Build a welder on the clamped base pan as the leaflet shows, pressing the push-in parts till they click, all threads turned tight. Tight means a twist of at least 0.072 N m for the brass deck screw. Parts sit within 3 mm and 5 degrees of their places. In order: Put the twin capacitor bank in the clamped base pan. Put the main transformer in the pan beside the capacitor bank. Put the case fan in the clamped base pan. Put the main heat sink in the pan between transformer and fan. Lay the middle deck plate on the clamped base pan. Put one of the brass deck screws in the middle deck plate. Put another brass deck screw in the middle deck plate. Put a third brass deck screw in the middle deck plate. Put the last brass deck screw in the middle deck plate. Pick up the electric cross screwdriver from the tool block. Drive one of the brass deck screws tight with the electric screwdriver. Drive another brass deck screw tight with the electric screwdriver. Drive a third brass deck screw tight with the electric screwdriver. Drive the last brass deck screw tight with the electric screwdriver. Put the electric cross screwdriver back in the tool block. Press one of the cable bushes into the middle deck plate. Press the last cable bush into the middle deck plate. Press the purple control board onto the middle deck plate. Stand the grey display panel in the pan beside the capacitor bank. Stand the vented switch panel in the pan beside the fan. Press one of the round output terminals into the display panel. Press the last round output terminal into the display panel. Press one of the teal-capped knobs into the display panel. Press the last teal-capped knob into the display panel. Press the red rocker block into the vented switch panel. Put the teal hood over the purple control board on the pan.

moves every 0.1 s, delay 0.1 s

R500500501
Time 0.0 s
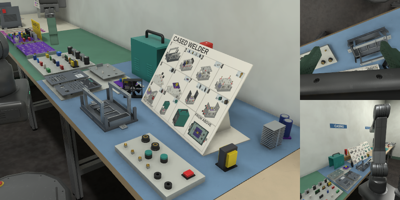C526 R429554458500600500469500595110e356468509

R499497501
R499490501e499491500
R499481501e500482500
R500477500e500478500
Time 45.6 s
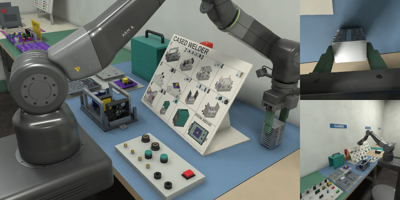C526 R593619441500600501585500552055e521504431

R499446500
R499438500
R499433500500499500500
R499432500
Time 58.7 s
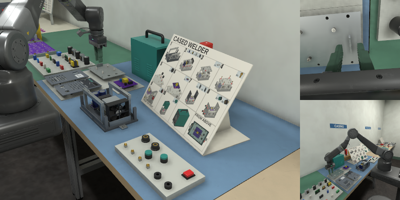C526 R432623613500600500443500582026e404503548

R502510500
R502515499
R501516499
R500513499
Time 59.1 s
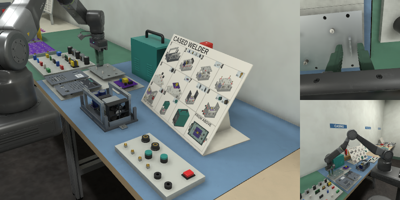C526 R433628613500600500443500582026e404506550

R500509499
R500504499
R500503499500500500474
hold
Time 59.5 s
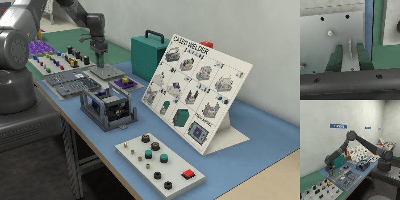C526 R433630613500600500443500582026e405508552

hold
hold
hold
hold
R500502498
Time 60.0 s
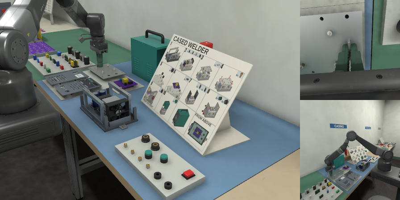C526 R433630614500600500443500582003e405509552

R500498498
R500493497
R500484494
R501476489
R503473477
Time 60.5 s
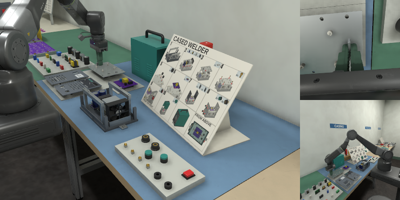C526 R433626612500600500443500582003e405506550

R505475466
R506477458
R507478454
R507478453
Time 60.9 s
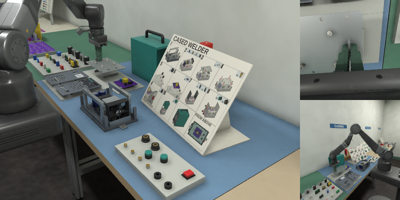C526 R435616598500600501443499582003e405493541

R507479453
R507479452
R507479452
R507479453
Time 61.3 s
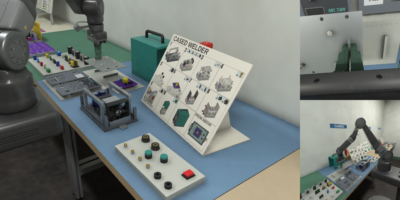C526 R438608577500600501443499582003e406480527

R507481453
R507485451
R507490450
R507495449
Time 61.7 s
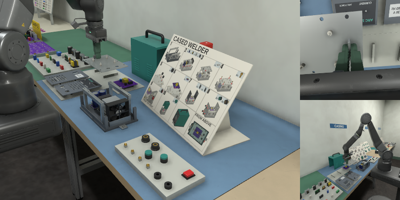C526 R441601557500600501443499582003e406470512

R508498449
R508499449
R507499449
R507499449
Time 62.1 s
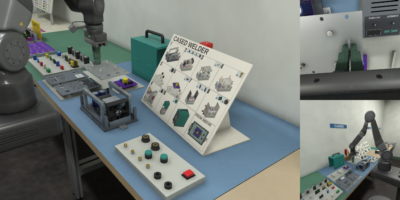C526 R444600535500600501443499582003e408465501

R507499449
R507501452
R507504457
R505509469
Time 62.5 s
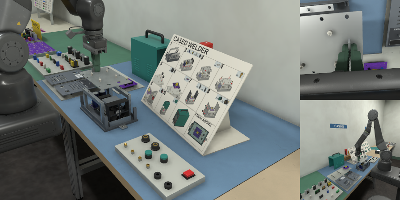C526 R446601514500600501443499582003e409461490

R503514481
R501514492
R500511497
R500505500
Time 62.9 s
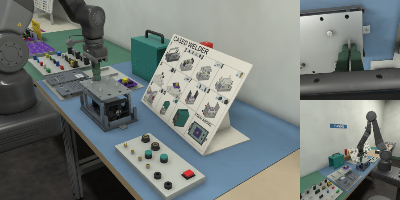C526 R448606507500600500443500582003e414463491

R500501500
hold
hold
R500500500499500501500
R501502501499499502500
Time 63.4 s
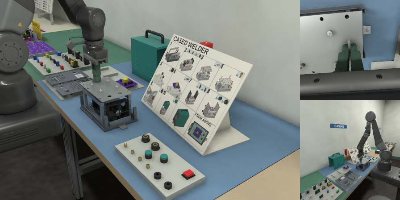C526 R448607507500600500443500582003e415463493

R501505501
R500507500
R500507499499500500500
R500505499
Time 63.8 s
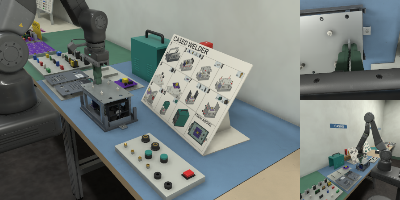C526 R448610507498600499443499582003e417465495

hold
hold
R499500499
R499497499
R499494499
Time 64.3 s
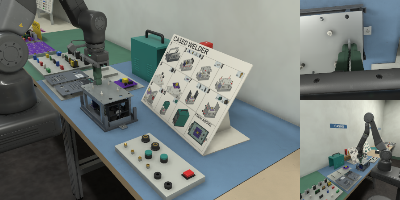C526 R448610507499600499443500582003e418465496

R500491499
R500491499
R500493499
hold
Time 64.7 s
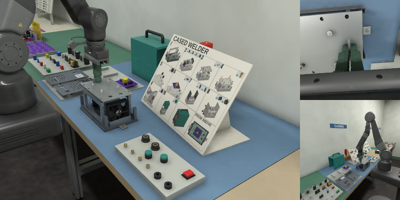C526 R448608507498600499442500582003e416464493

R500498500
hold
hold
R500501499500500499500
R499503499501500498500
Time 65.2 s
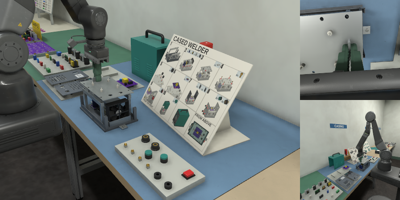C526 R448607507498600499442500582003e415464493

R499505500
R499507500500500499500
R500507499
R500505499
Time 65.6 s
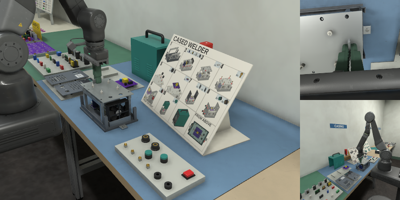C526 R448609507500600500442500582003e417465495

hold
R499500499
hold
hold
R500501499500500500517
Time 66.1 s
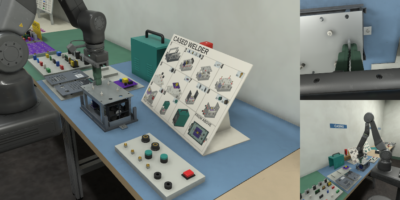C526 R448611507500600500442500582003e418465496

hold
hold
hold
hold
hold
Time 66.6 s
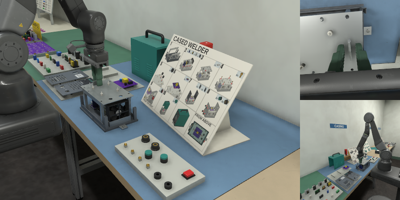C526 R448611507500600500442500582020e418465496

R500500500
R500496500
R500490499
R501484495
R504481489
R509484478
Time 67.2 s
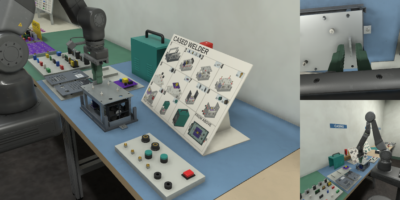C526 R448607507500600500442500582020e415463492

R514490467
R518496459
R520499456
R521500454
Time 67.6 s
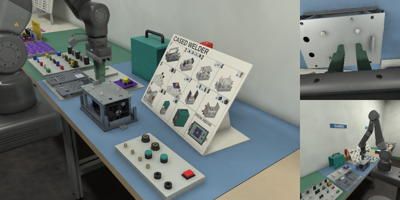C526 R454602494499600500442500582020e415460482

R520501454
R520503454
R520506455
R520511456
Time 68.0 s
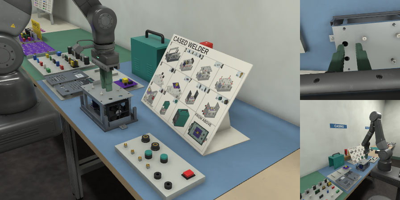C526 R462602474499600500442499582020e421461474

R520515457
R519518457
R519519457
R519519457
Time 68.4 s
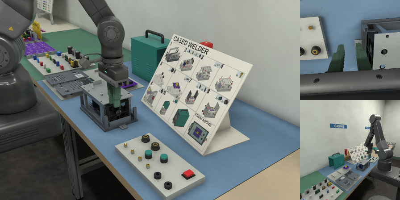C526 R471608455499600500443499582020e434465466

R518518459
R516520465
R512521472
R507519483
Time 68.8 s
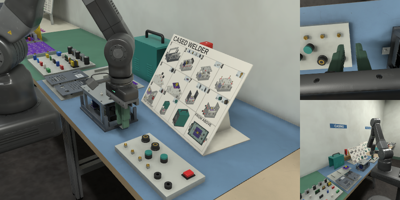C526 R478617438499600500442499582020e447473456

R503514493
R500507498500500499500
hold
R499499500
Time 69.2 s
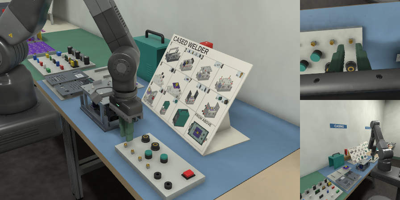C526 R480623433500600500442500582020e454478452

hold
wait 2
R499499501
R499499502
hold
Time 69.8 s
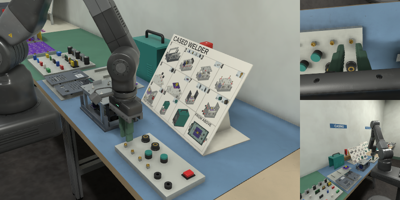C526 R480623433500600500442500582020e454478452

hold
hold
R498504500
R497508500
R498512499
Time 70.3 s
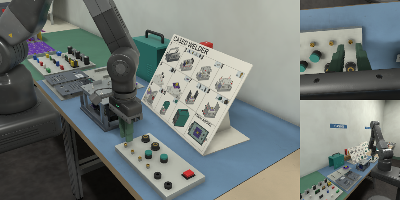C526 R480624433500600500442500582020e454478452

R498513500500501500500
R499511500
R499508500
R499504500
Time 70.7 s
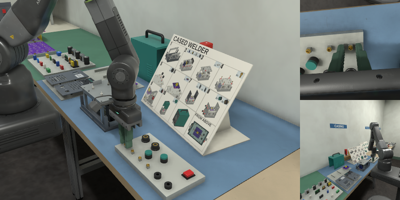C526 R480629433500600500443500582020e459482452

hold
hold
R499499501500500500480
hold
hold
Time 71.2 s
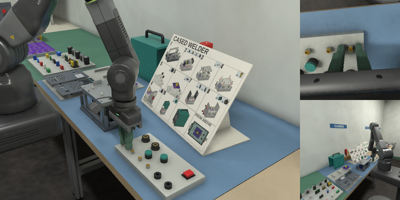C526 R480630433500600500443500582020e460483451

hold
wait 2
R500496499
R500491499
R500480499
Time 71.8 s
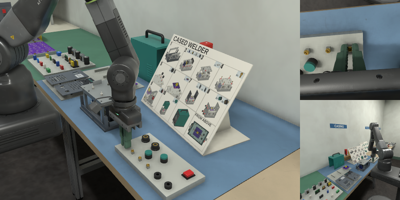C526 R479630433500600501443499582008e460483452

R500467500
R498465505
R498469514
R499475527
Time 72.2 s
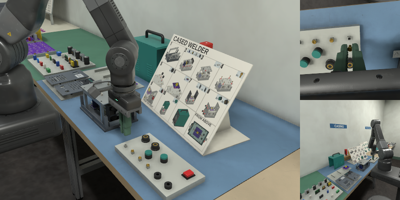C526 R480617434500600500443500582008e450475453

R498481540
R498485547
R498487550
R498488551
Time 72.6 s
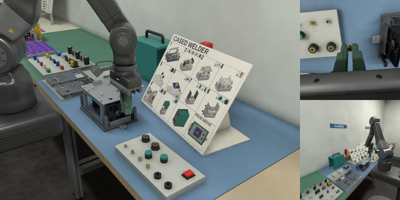C526 R480610452500600500443500582008e441469463

R498488552
R498488551
R498489550
R498494543
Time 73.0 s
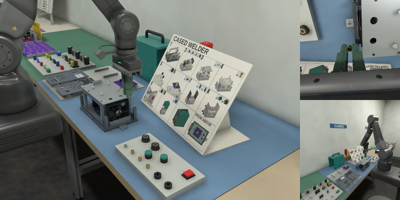C526 R479604474500600500443500582008e433466474

R499502532
R499508519
R500510508500500500500
R500508502
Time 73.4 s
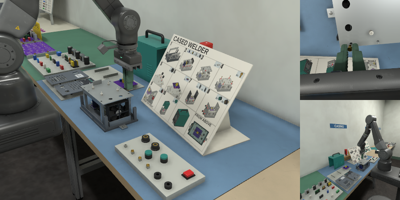C526 R479606486500600500443500582008e432467481

hold
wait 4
R499500499
hold
hold
